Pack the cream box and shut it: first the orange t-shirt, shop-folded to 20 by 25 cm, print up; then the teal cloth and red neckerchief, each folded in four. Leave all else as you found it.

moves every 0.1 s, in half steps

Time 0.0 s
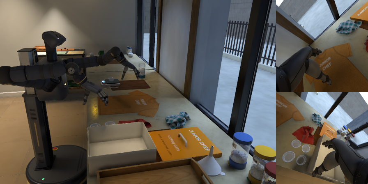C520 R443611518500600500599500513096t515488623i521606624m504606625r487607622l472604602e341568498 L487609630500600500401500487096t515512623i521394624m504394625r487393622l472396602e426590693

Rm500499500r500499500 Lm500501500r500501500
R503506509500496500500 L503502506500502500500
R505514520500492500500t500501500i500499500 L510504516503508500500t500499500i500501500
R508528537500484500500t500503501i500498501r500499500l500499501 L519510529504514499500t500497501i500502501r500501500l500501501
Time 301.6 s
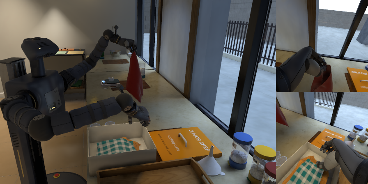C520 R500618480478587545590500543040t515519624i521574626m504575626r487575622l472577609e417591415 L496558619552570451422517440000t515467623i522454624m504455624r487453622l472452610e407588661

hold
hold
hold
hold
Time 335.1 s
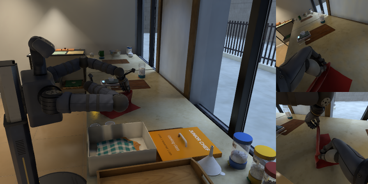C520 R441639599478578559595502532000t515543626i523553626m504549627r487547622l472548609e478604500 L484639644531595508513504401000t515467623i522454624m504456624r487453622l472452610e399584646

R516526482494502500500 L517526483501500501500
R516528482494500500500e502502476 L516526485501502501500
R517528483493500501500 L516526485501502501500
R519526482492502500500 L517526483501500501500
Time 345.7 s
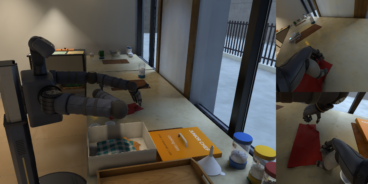C520 R459656582485588544598509517036t515521624i521572625m504572625r487572622l473573610e479605485 L507656623524596511502510401036t515479624i521428626m504427625r487427622l473425609e419605617

R499488501
hold
R500500500 L500500500
hold
L499500499
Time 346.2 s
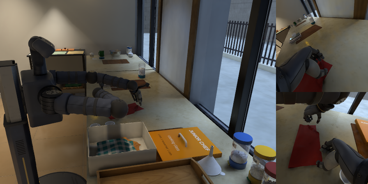C520 R459654582485588544598509517037t515521624i521572625m504573625r487573621l473575609e479605485 L507654622524596511502510401037t515479624i521427626m504427625r487427622l473425609e419604616

R500500500499496499500e500492500 L494500500500506503500
R500498500497494497500e501486499 L489500500500512503500
R500498500497490497500 L480498500498518504500
R500498500497488497500 L475498499498524507500
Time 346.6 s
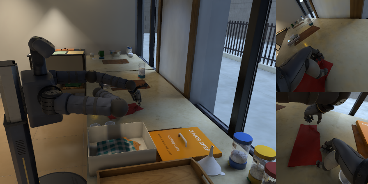C520 R459654582484589542597508521037t515521624i521572625m504573625r487573621l473575609e479603485 L505654622523597509494510401037t515479624i521427626m504427625r487427622l473425609e417604622

R500498500497486494500 L473498498498530507500
R500498500497484494500 L472500496498532507500
R500498500497482494500 L470500498498532510500
R501496499496482496500 L470500498498534510500
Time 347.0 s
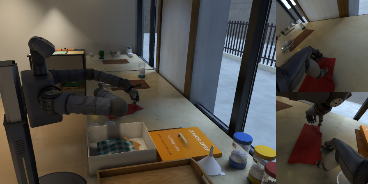C520 R459654582483590539595505531037t515521624i521572625m504573625r487573621l473575609e478602483 L499654621520598504474509404037t515479624i521427626m504427625r487427622l473425609e411603633

R501496499496484496500 L475500497498534507500e472490543
R500498500497484494500 L476500498498534507500e474488539
R501498501496482493500 L477500499498534510500
R503496500496482493500 L479500498498534510500
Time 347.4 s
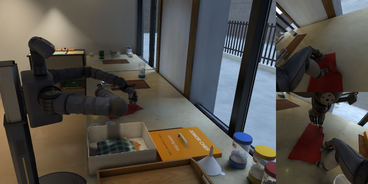C520 R459654582482593533590502544037t515521624i521572625m504573625r487573621l473575609e478600481 L493655621513599498447505415037t515479624i521427626m504427625r487427622l473425609e404601642

R503496500497484494500 L482498498497534508500
R501498499497484494500 L482500498497532508500
R500498500497484494500e499486496 L484500498500532508500
R501496501496484496500 L487500498500534508500
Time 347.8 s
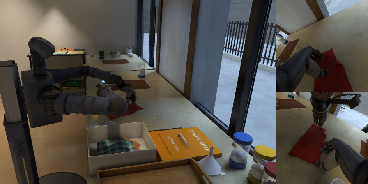C520 R459653582482594529584499555037t515521624i521572625m504573625r487573621l473575609e478598479 L489654620505600495428500430037t515479624i521427626m504427625r487427622l473425609e399601648

R503498500496482496500 L487502498498534507500
R501498499497482494500 L489502500497534508500
R501496499497484494500 L490500498497534508500
R501496501497484494500 L492500500498532507500
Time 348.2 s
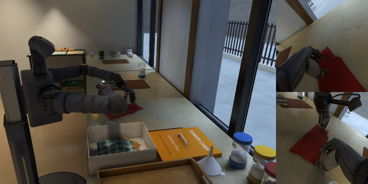C520 R460653582483595524576497565037t515521624i521572625m504573625r487573621l473575609e478596478 L486655620498600493413495451037t515479624i521427626m504427625r487427622l473425609e395601651

R501498501497482494500 L493502498500532508500
R503498500494482494500 L494502500500534508500
R501498499494484494500 L496502498497534508500e494496506
R501496501497484494500 L496502498497532508500
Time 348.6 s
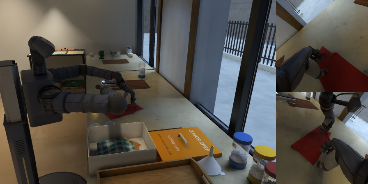C520 R460652581484597520568497573037t515521624i521572625m504573625r487573621l473575609e478595478 L485655619491599494405490471037t515479624i521427626m504427625r487427622l473425609e394601653

R501496501497482494500 L497502500500532508500
R503496500497482494500 L500502500498532507500
R501498501496484496500 L501508499500524506500
R501498501497488497500e498486504 L501514499500514503500
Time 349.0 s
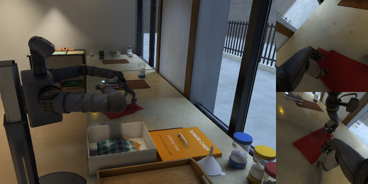C520 R461652582486598515557496582037t515521624i521572625m504573625r487573621l473575609e477593477 L484656619484599496402483495037t515479624i521427626m504427625r487427622l473425609e394602652

R501498501499488496500 L501524499
R503498500499490496500 L503530500
R503498500497492497500 L504526499
R503498500 L503520500
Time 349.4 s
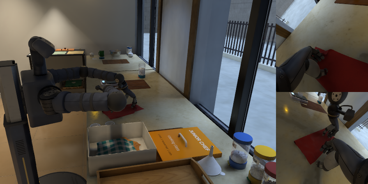C520 R461651582487598512550496586037t515521624i521572625m504573625r487573621l473575609e477591477 L485661619483598497401483498037t515479624i521427626m504427625r487427622l473425609e395605652

R500500500500498500500
L500502500
hold
hold
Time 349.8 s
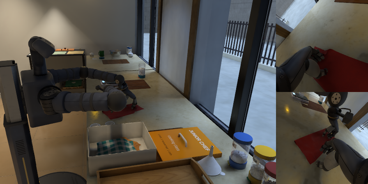C520 R462651582487598512550496587037t515521624i521572625m504573625r487573621l473575609e477591477 L485663619483598496402483497037t515479624i521427626m504427625r487427622l473425609e395605651

L504500499
L510500499
L516500496
L518500496
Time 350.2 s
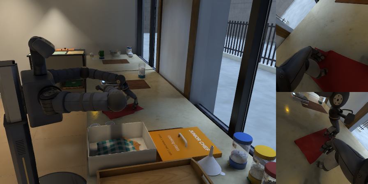C520 R461651582487598512550496587037t515521624i521572625m504573625r487573621l473575609e477591477 L488663619483598496402483497037t515479624i521427626m504427625r487427622l473425609e397606650

L521500496
L524500496
L526500495
L524500496
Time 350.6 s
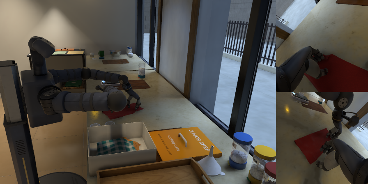C520 R461651582487598512550496587037t515521624i521572625m504573625r487573621l473575609e477591477 L492663618483598496402483497037t515479624i521427626m504427625r487427622l473425609e401606646

L524500496
R500498500 L524500496500500500500
L524500496
L526500495
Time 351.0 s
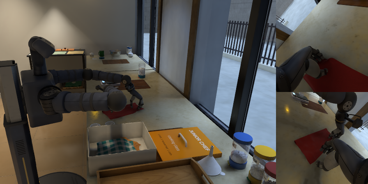C520 R462651582487598512550496587037t515521624i521572625m504573625r487573621l473575609e477591477 L497663617483598496402483497037t515479624i521427626m504427625r487427622l473425609e405606641

L526498495
L523498495
L521496496
L520494498
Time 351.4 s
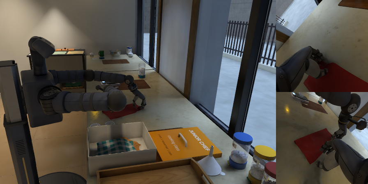C520 R462651582487598512550496587037t515521624i521572625m504573625r487573621l473575609e477591477 L503663616483598496402483497037t515479624i521427626m504427625r487427622l473425609e409607636

L517490498
L516484496
L513480499
L510478499
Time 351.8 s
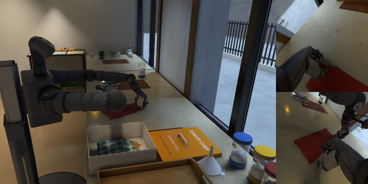C520 R462651582487598512550496587037t515521624i521572625m504573625r487573621l473575609e477591477 L506659616483598496402483497037t515479624i521427626m504427625r487427622l473425609e412605631

L506480500e509482492
L504484499
hold
L500498500
hold
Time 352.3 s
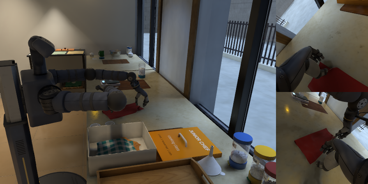C520 R462651582487598512550496587037t515521624i521572625m504573625r487573621l473575609e477591477 L507657616483598496402483497037t515479624i521427626m504427625r487427622l473425609e413603630

R500500500
Rl500501500 L499498501r500499500l500499500
R501500501 L490496504499498499500
R504500502t500499500i500502500m500501500r500501500l500502500 L480494511499496496500t500501500i500499500m500499500r500498500l500498500
R507500504 L466492519497496494500r500499500l500499500
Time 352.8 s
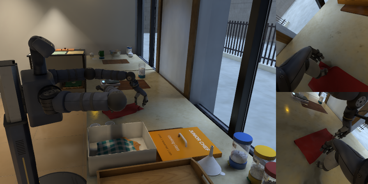C520 R462651582487598512550496587037t515521624i521573625m504573625r487573621l473576609e477591477 L505656617484599496401484496037t515479624i521427626m504427625r487426622l472424609e410603634

R510500507t500498500i500502500m500502500r500502500l500502500 L457488522496494493500t500502500i500498500m500498500r500498500l500498500
R514498512m500502500 L450488523495492491500t500502500
R518498516500502500500t500497501i500502500m500503500r500503500l500502500 L444488523495492491500t500503500i500497500m500497500r500498500l500498500
R521500519 L444490523495492491500m500498500
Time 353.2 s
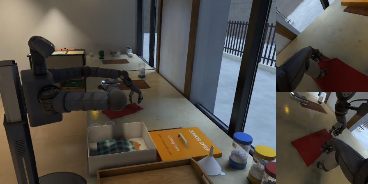C520 R465651584487598512550496586041t515519624i521575625m504575625r487575621l473578610e478591479 L495653621491599492401490491041t515481624i521425626m504425625r487424622l472422609e399602648

R521500522t500497500i500503500m500502500r500503500l500502500 L446492519495490491500t500503500i500497500m500498500r500498500l500498500e444496551
R522500523t500499500 L449496513495490491500l500498500e444492545
R525500523500502500500t500498500i500502500m500502500r500502500l500502500 L449496510495492491500t500502500m500498500r500498500l500497500e442498541
R526500528 L450498506495494491500l500498500
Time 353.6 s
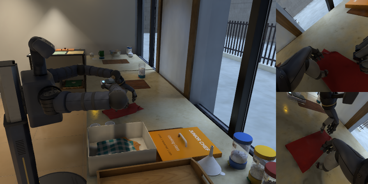C520 R470651589487598512551496586047t515516624i521578625m504577625r487578621l472580610e478591483 L484652624499599488401497485046t515484624i521422626m504423625r487422622l472420609e386602659

R528500532t500498500i500502500m500502500r500502500l500502500 L450500503496494493500t500502500i500498500m500498500r500498500l500498500
R530504535 L452504502496494496500
R534506539m500501500l500502500e502502537 L456502500496494496500m500498500r500498500l500499500
R534508542m500501500e500498541 L459504498496496496500
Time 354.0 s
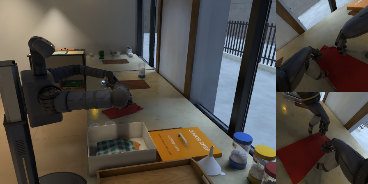C520 R476652597487598512551496586050t515514624i521579625m504579626r487580621l472582610e479592490 L474652625505599485402502480050t514485624i521421626m504421626r487420622l472418609e376603664

R530508540t500499500i500501500r500501500 L463506499499496496500t501501500i500499500l500499500
R525506532 L472506499499496496500
R519504523 L480504497
R511502512 Lt500501500
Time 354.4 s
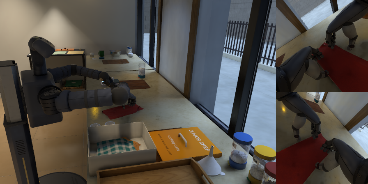C520 R482654604487598512551496586051t515514624i521580625m504580626r487581621l472583610e478592497 L468653624508598484403504478051t515486624i521420626m504420626r487420622l472417609e370605667

hold
L500500500
hold
hold
R500504500 L500504500
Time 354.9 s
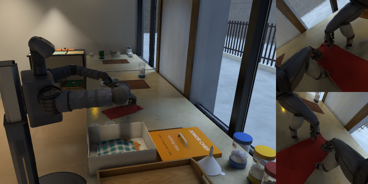C520 R482654604487598512551496586052t515514624i521580625m504580626r487581621l472583610e478593498 L468654624508598484403504478052t515487624i522420626m504420626r487420622l472417609e370605667

R500508500 L500508500
R500516500 L500516500
R500520500 L500522500
R499526499501500499500 L499526499
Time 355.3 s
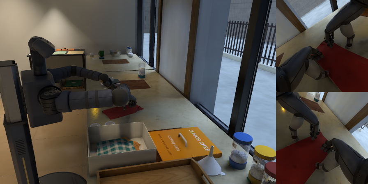C520 R482657604487598512551496586052t515514624i521580625m504580626r487581621l472583610e479594498 L468657624508598484403504478052t515487624i521420626m504420626r487420622l472417609e370606667

R499526499 L499526499
R500524500 L500524500499498499500
R500522500 L500522500e501504499
R500518500 L499518501
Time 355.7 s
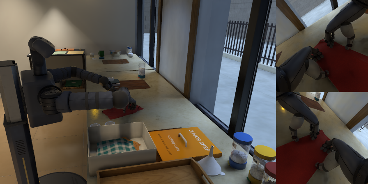C520 R482662604488598513551495586052t515514624i521580625m504580626r487581621l472583610e479597498 L468662624508598484403504477052t515487624i521420626m504420626r487420622l472417609e370609667

R500512500 L500512500
R500506500
R500502500 L500502500
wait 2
R500500500 L500502500
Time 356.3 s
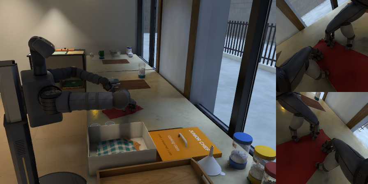C520 R482664604488598513551495586052t515514624i521580625m504580626r487581621l472583610e479598498 L468664624509598484403505477052t515487624i521420626m504420626r487420622l472417609e370609666

R500502500 L500504500
R500504500 L500504500
L500504500
R500502500 L500504500
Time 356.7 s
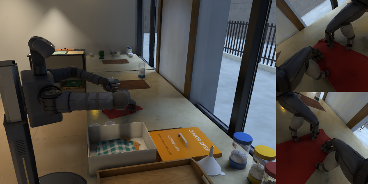C520 R482664604488598513551495586052t515514624i521580625m504580626r487581621l472583610e479599498 L468664624509598484403505477052t515487624i521420626m504420626r487420622l472417609e370609666

R500502500 L500504500
R499502499 L500504500
R499502499 L499506499
R500502500
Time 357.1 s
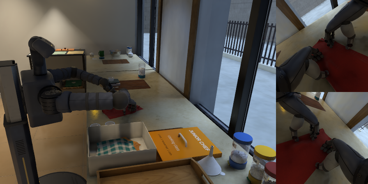C520 R482665604488598513551495586052t515514624i521580625m504580626r487581621l472583610e479599498 L468666624509598484403505477052t515487624i521420626m504420626r487420622l472417609e370610666

R500502500 L500502500
R500502500t500505500i500495500m500495500r500495500l500497500 L499502501t500495500i500505500m500505500r500505500l500505500
L500504500
Rt500505500i500495500m500495500r500495500l500497500 L500506500i500505500m500505500r500505500l500505500
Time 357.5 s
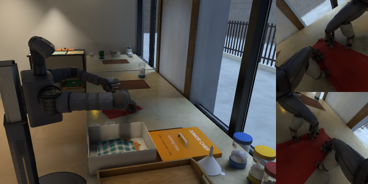C520 R482665604488598513551495586045t515517625i521577625m504576626r487577621l472580610e479599498 L468666624508598484403505477046t516484624i521423626m504423626r487423622l472421609e370610666

Rt500505500i500495500m500495500r500495500l500497500 Lt499496500i500506500m500506500r500505500l500505500
Ri500495500m500495500r500495500l500497500 L500508500t499496500i500506500r500505500l500505500
Rt500504500i500495500m500495500r500495500l500497500 Li500506500m500506500r500505500l500505500
Rt500504500i500495500m500494500r500495500l500497500 Lt500495500i500506500m500506500r500505500l500505500
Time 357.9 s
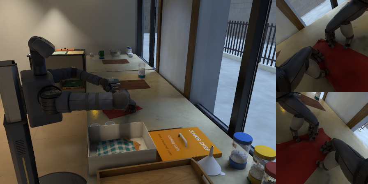C520 R482665604488598513551495586035t515521625i521571625m504571626r487572621l472577610e479599498 L468666624508598484403504477038t515482624i521430626m504429626r487429622l472427609e370610666

Rt500504500i500496500m500494500r500495500l500496500 Li500506500m500506500r500505500l500505500
Rt500505500i500496500m500494500r500495500 Lt500495500i500506500m500506500r500505500l500505500
Rt500505500i500495500m500494500r500495500l500496500 Lt499495500i500506500m500506500r500505500l500505500
Rt500505500m500494500r500495500l500496500 Lt499495500i500506500m500505500r500505500l500505500
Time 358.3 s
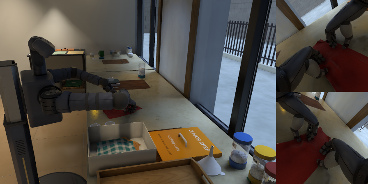C520 R482665604488598513551495586025t515526625i521567625m504564626r487566621l472573610e479599498 L468666624508598484403505477028t516479624i521436626m504435625r487434622l472432609e370610666

Rt500505500i500495500m500494500r500495500l500496500 Lt499495500i500506500m500505500r500505500l500506500
Rt500505500i500495500m500494500r500495500l500495500 Lt499495500i500506500m500505500r500505500l500506500
Rt500505500i500495500m500494500r500495500l500495500 Lt499494500i500506500m500505500r500505500l501506500
Rt500505500i500495500m500494500r500495500l500494500 Lt499494500i500507500m500505500r500506500l501506500
